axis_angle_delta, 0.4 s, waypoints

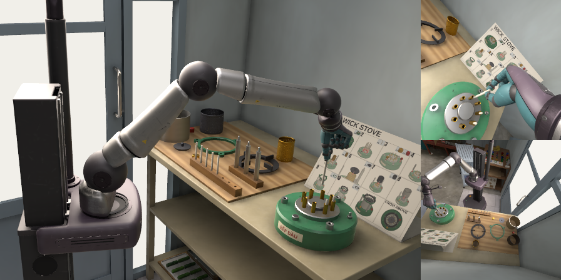R 725 30 242, 4 4 -100, 76 64 6, 0, tips 15 37 124, 17 54 125, 6 45 63, -10 42 56, -22 42 51. Base. Camera 64 -1126 776, 22 90 -37, 97 -22 6

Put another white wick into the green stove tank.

position: 2.4 -2.8 -1.2; rotation: -0.16 -0.13 -0.98 3.3; thumb: 0.2 1.0 -0.3; index: 0.2 -1.1 -0.5; middle: 0.0 -0.1 0.0; ring: 0.0 0.0 0.0; little: 0.0 0.0 0.0
